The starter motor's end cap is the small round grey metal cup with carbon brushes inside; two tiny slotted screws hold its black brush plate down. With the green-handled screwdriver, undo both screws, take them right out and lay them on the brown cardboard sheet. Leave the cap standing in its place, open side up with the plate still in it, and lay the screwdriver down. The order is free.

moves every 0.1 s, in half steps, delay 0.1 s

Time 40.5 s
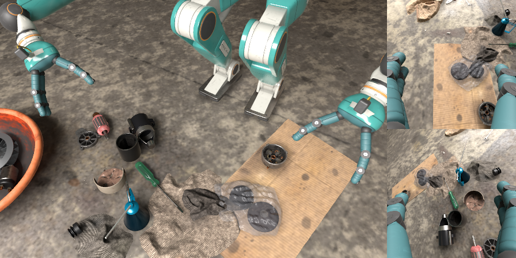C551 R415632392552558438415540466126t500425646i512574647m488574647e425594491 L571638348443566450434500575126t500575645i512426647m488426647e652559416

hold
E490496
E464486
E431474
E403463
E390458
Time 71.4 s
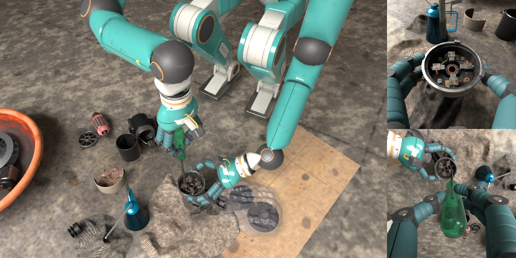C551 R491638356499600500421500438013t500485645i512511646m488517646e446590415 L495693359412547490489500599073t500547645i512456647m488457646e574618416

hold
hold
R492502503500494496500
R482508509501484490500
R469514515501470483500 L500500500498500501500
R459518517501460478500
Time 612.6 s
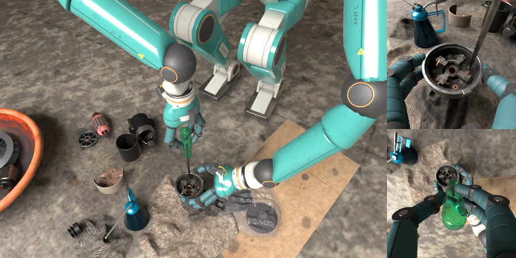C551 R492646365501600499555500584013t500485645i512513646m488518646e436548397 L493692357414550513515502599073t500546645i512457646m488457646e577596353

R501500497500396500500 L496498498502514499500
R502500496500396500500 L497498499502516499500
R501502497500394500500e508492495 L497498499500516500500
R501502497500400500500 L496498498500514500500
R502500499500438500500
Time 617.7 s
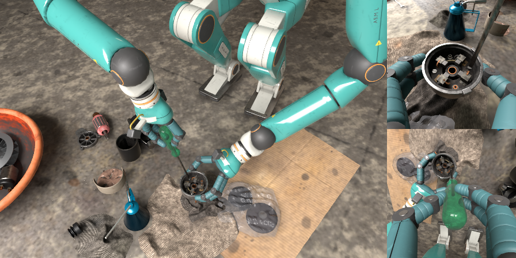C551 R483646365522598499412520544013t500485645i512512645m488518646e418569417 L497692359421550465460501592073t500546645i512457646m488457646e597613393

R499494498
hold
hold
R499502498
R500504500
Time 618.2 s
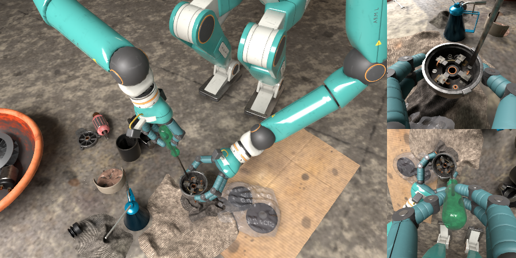C551 R482645365522598499412520544013t500485645i512512645m488518646e418569417 L497692359421550465460501592073t500546645i512457646m488457646e597613393

R500504500
hold
hold
hold
R503496501
R504494502
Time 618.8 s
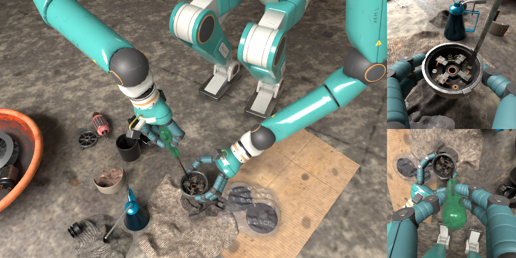C551 R482646365522598499412520544013t500485645i512512645m488518646e418569417 L497692359421550465460501592073t500546645i512457646m488457646e597613393

hold
hold
R501502497
R502506499
hold
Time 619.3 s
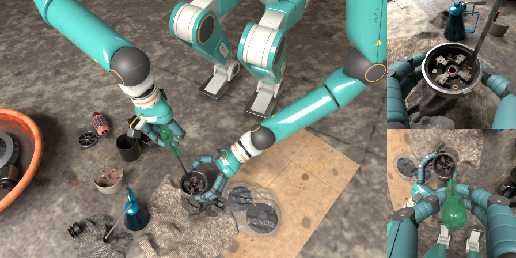C551 R483646365522598499412520544013t500485645i512512645m488518646e419569417 L497692359421550465460501592073t500546645i512457646m488457646e597613393

hold
hold
R503500501499494503500
R508500502500492507500
R523500499502502515500
R537500495504514521500e549526473
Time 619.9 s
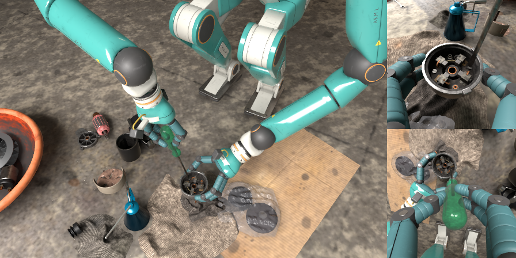C551 R484646365518598500410517541013t500485645i512512645m488518646e422569414 L497692359421550465460501592073t500546645i512457646m488457646e597613393

R543500494503508524500e566546477
R541502498503494524500e567540479
R528502499501478516500e543518482
R509502499499468506500e515502490
R500502500500462500500e501492494
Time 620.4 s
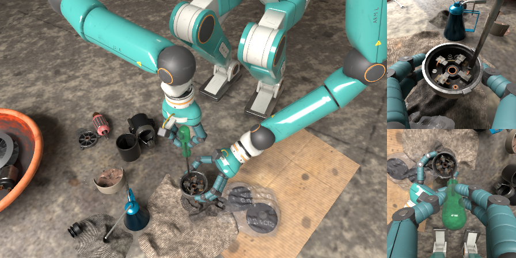C551 R493645364501600501407500536013t500485645i512512645m488518646e434576409 L497692359421550465460502592073t500546645i512457646m488457646e597613393

R500502500500460500500
R500504500500462500500
R498504501500464500500
R498502501500476500500
hold
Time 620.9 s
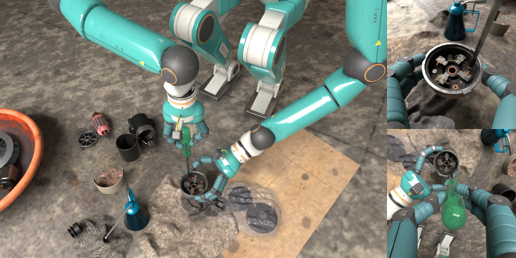C551 R493645364500600501400500502013t500485645i512512645m488518646e434573408 L497692359421550465460502592073t500546645i512457646m488457646e597613393

hold
R501504502500456500500e499486491 L498498501501506502500
R501504502502412499500 L497498499500512500500
R501502502502394499500 L497496495500514500500
R499502503500392500500e499474487 L498498497503516501500
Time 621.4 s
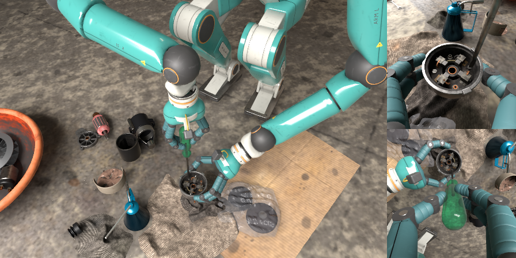C551 R494645365499600501412500452013t500485645i512512645m488518646e434570406 L496692359418550470467502594073t500546645i512457646m488457646e597611386

R499502503500392500500 L500498496501516502500
R499502503502392499500 L500498496500514500500
R499502503502392499500e499474487 L498498497502514499500
R498502504502394499500 L498498497502514499500
R498502504500394500500 L498498497500514500500
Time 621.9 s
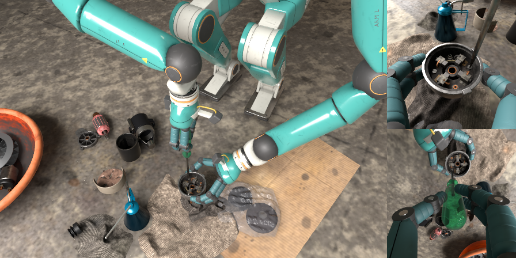C551 R494645365499600500485500401013t500485645i512512645m488518646e433563402 L496692358415550481479501598073t500546645i512457646m488457646e594607373

R498502504500394500500e499476491 L496498498500516500500
R498502501502394499500 L498498497500516500500
R497500499502394499500 L498496497501514502500
R496502500501394502500e502478492 L498498497501514502500
R497502502501394502500 L496498498502514499500
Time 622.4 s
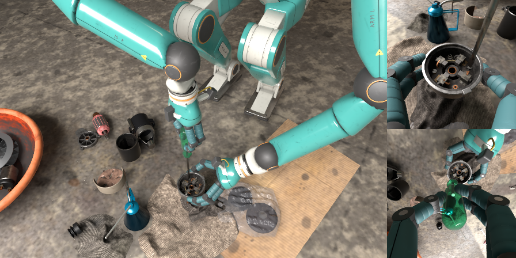C551 R493645366499600499575500434013t500485645i512512645m488518646e433556400 L495692358413549492492501600073t500546645i512457646m488457646e588602362

R498502501502394499500 L496498498502514499500
R497502499502394499500e503482493 L498498497500516500500
R497502499500394500500 L498498497500516500500
R499500498500394500500 L496496498500514500500
R497502499501394502500e506482491 L496498498500514500500
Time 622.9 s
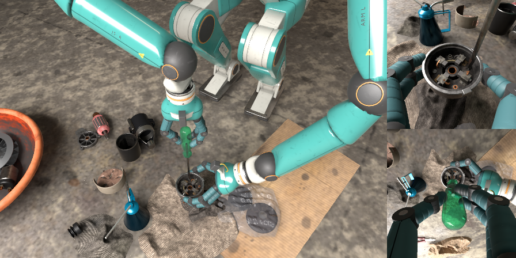C551 R492645366501600498596500527013t500485645i512512645m488518646e433552399 L494692358413550505506502600073t500546645i512457646m488457646e581598356

R498502497501394502500 L496498498502514499500
R499502498501392502500 L496498498502514499500
R501500497502392499500e507486493 L496498498500516500500
R501500497502394499500 L497498499500516500500
R500500496500394500500 L497498499502514499500
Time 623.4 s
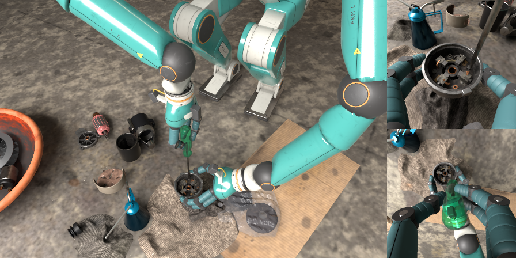C551 R492645365502600500529500596013t500485645i512512645m488518646e435547397 L493692357415550517520502598073t500546645i512457646m488457646e574595352

R501502497500394500500e512488493 L496498498502514499500
R503502498501400502500 L496498498500514500500
R502500499500438500500
R500500500500478500500 L500498500
R500496500
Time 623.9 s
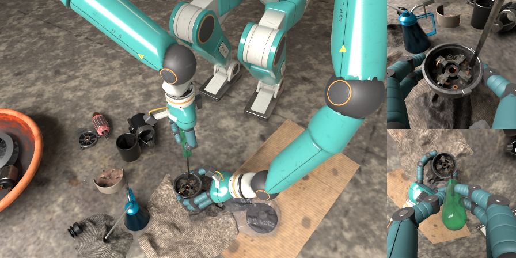C551 R492645365502600501453500588013t500485645i512512645m488518646e437545396 L492692357417550525530501595073t500546645i512457646m488457646e569594351

R500490500
R499488498
R500490500500508500500
R499494503500546500500 L503500501500496500500
R498498501500586500500e493506504 L503500501500490500500
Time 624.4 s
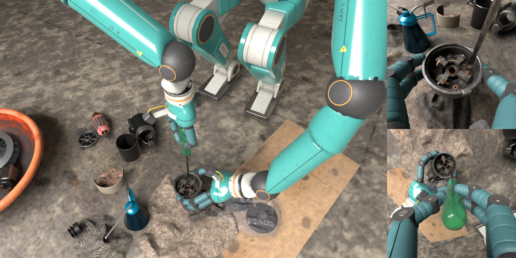C551 R492643365501600501466500594013t500485645i512512645m488518646e436545396 L492692357417550524529501596073t500546645i512457646m488457646e570594351

R498500501500602500500 L504500502500486500500
R497500502499606498500e492508505 L504500502500486500500
R498500504499608498500 L504500502500486500500
R498500504500608500500 L504498502500486500500
R498500504502606499500e492510505 L504500502500486500500
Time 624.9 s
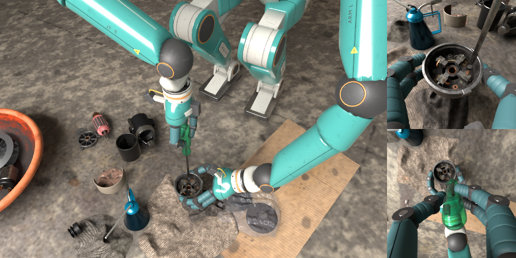C551 R492643365502600499560500580013t500485645i512512645m488518646e433547398 L493692358414550513516501599073t500546645i512457646m488457646e577596353

R498500504501606497500 L504500502500486500500
R499500503501608497500 L504498502500486500500
R497500502501608497500 L504498502500488500500
R497500502501606497500e492516510 L502500503501488502500
R497500502502606496500 L502500503501486502500
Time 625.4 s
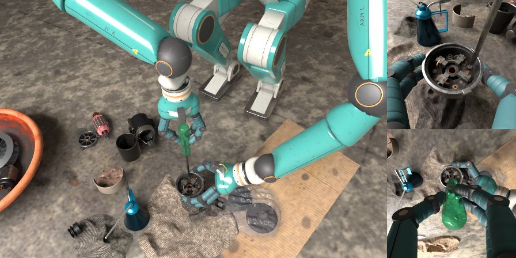C551 R491643366503600498600497502013t500485645i512512645m488518646e430552400 L494692358413550504505501600073t500546645i512457646m488457646e583599357

R498498501504608495500e492516510 L502498503500486500500
R497502502504608495500 L504498502500486500500
R497500499504608495500 L504500502498486501500
R496500500507606496500e490516511 L504500502498486501500
R494500499507606496500 L504500502500486500500
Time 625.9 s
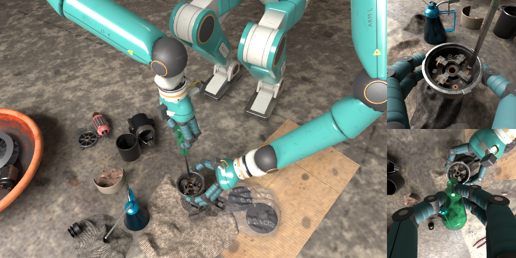C551 R490643366505600499546497411013t500485645i512512645m488518646e428557404 L495692358414550491490501600073t500546645i512457646m488457646e590603365

R494500499506606494500 L502498503500488500500
R492500498507608493500 L502498503500488500500
R490500499508606495500e489520516 L503498501500486500500
R490502499510606494500e489516516 L502500503500486500500
R490502499510606494500e488520519 L504500502500486500500
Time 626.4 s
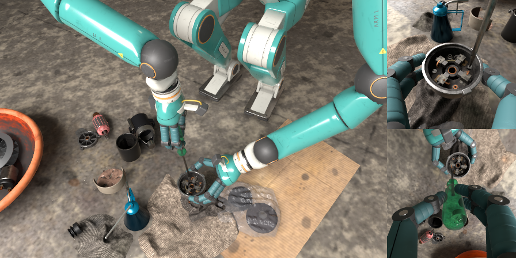C551 R488643366510600500458504409013t500485645i512512645m488518646e424563409 L495692359415550481479501598073t500546645i512457646m488457646e595607375

R487502499512606493500e488524522 L502500503500486500500
R488500500514606491500e486522523 L504500502500486500500
R487500499514606491500e486520523 L501498502499486503500
R486502500516606492500e487522525 L503498501498486501500
R486504500518606491500e488524526 L504500502500486500500
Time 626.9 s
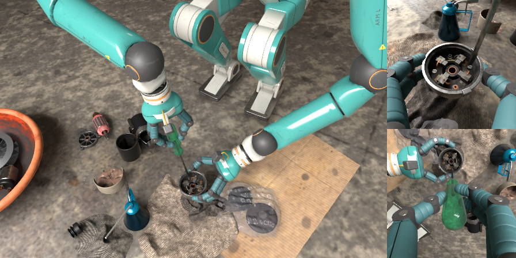C551 R485644365517598500402517497013t500485645i512512645m488518646e421569415 L496692359419549469466501594073t500546645i512457646m488457646e597612387

R487504501518598491500e488520526 L504500502500488500500
R491502501511560495500 L503500501500492500500
R497500499503522498500
hold
hold
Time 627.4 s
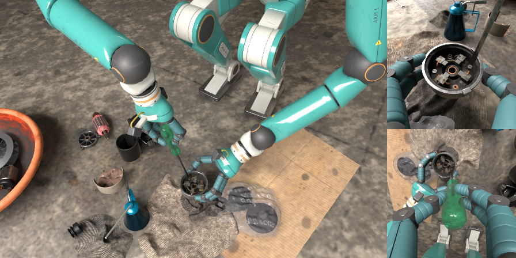C551 R483644365522598499412520544013t500485645i512512645m488518646e419572419 L497692359421550465460501592073t500546645i512457646m488457646e597613393

R500502500500496500500
R500504500502494499500
R502506499
R500506500500498500500
R500504500
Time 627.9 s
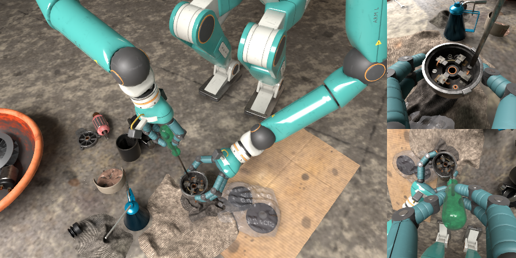C551 R483646365522598500411520542013t500485645i512512645m488518646e420572418 L497692359421550465460501592073t500546645i512457646m488457646e597613393

hold
hold
hold
R496502500
R493502500
R493502500
